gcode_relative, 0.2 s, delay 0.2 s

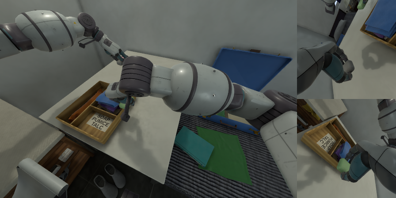R 481 249 131, 36 -1 -93, 2 100 0, 45, tips 21 24 153, 30 89 155, 5 89 155. L 776 455 155, 45 -6 -89, 14 99 0, 40, tips 22 -26 153, 30 -86 155, 6 -87 154. Base. Head 22 49. Camera 237 29 500, 61 25 -75, 37 -93 0

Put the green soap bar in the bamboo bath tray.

T1 G91 G1 X-20.8 Y16.5 Z-5.7 A0.0 B0.0 C0.0 S29.8
T2 G91 G1 X-13.0 Y5.6 Z0.6 A0.0 B-0.1 C-1.7 S24.8
